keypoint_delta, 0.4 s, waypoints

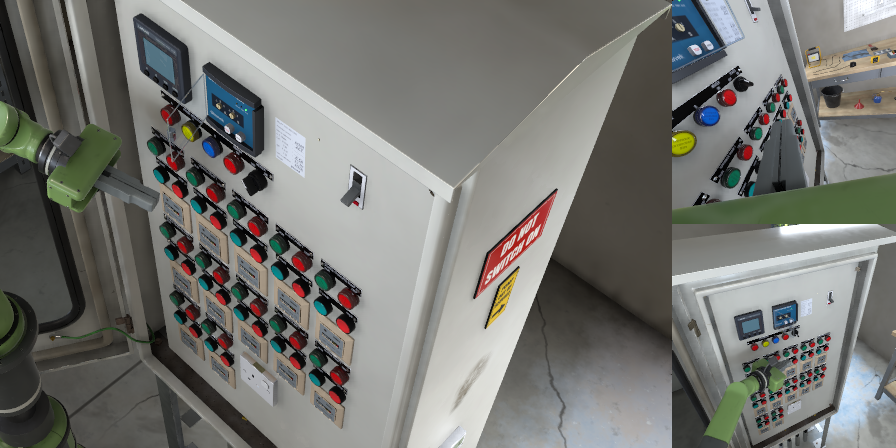R -181 951 801, 91 24 -34, -37 10 -92, 0. Camera 2314, 4 77 63, 100 -6 0

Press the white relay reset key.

R568485459513421579527424567
